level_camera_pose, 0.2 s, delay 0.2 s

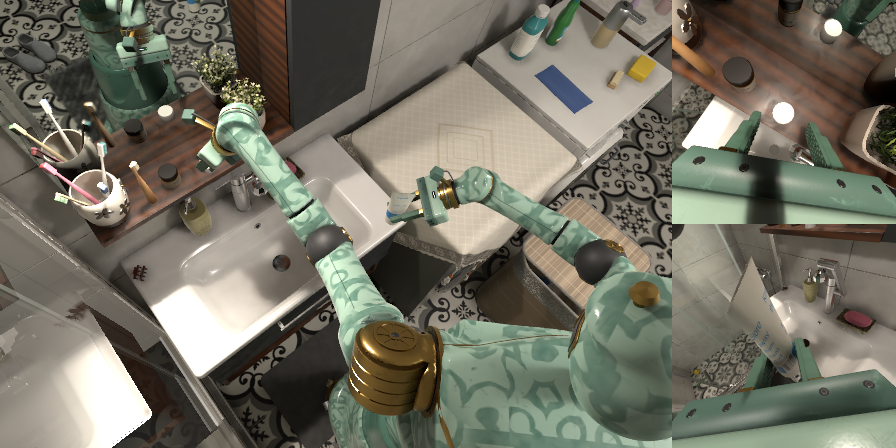R 208 976 503, -86 50 -10, -11 0 99, 30. L -228 893 590, -43 87 26, 53 1 85, 63. Camera 2157, 6 90 43, 100 -7 0
R552744376414550490489500599030 L443723398457587526553501585063

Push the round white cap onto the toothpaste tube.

R552744376414550490489500599000 L445721396451582528568516572063
